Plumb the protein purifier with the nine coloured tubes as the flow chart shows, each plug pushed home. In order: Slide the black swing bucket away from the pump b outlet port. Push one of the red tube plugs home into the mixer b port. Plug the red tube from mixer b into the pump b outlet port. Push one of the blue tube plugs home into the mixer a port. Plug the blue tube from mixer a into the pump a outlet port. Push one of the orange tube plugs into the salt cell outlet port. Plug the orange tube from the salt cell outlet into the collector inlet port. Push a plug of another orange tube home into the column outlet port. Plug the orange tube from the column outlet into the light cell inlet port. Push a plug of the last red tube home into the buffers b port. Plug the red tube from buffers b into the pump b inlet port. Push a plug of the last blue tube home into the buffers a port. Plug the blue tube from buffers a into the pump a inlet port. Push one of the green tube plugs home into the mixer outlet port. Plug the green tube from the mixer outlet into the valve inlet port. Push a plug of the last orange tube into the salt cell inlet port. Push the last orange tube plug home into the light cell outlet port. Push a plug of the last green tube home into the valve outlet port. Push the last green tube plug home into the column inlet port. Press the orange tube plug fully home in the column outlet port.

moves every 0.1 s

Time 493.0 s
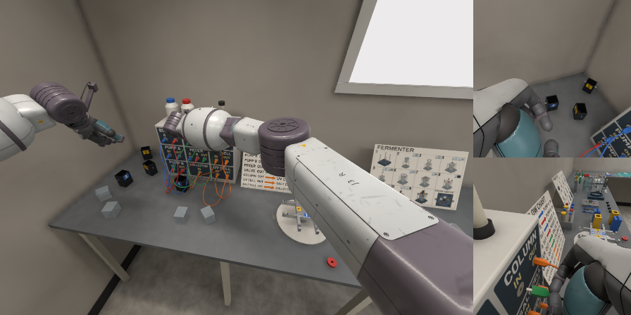C535 R470622431500588548598510481000t524548634i528565636m509555585e528555339 L381589399541581541590469470006t524461633i526423635m509446593e338547263

Rt502509495m500500499
Rt502510495i502492495m500500498
hold
Rt502511494i502491494m500500498
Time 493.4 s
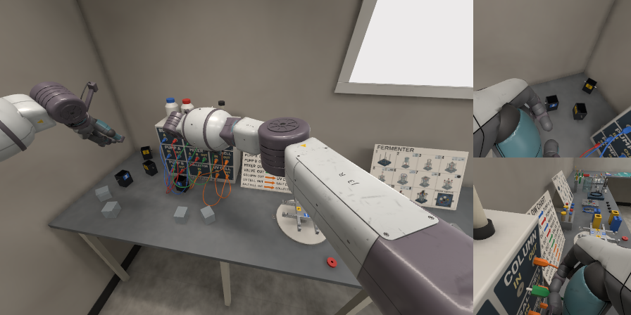C535 R470622431500588548598510481000t524548634i528565636m509555583e527555339 L381589399541581541590469470006t524461633i526423635m509446593e338547263

hold
Rt501512494i501490494m500501498
hold
Rt502513493i502489493m500501498
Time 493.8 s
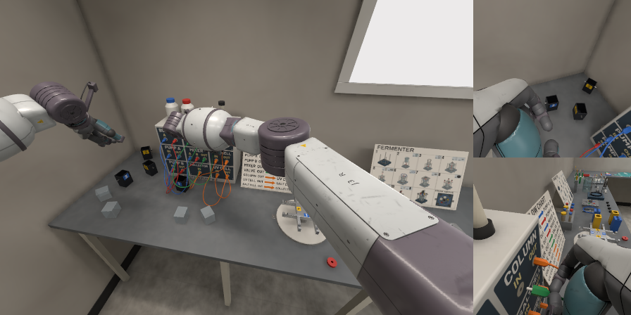C535 R470622431500588548598510481000t524548634i528565636m509555581e528555339 L381589399541581541590469470006t524461633i526423635m509446593e338547263

hold
R500501501m500500498
R499502504
R499502505
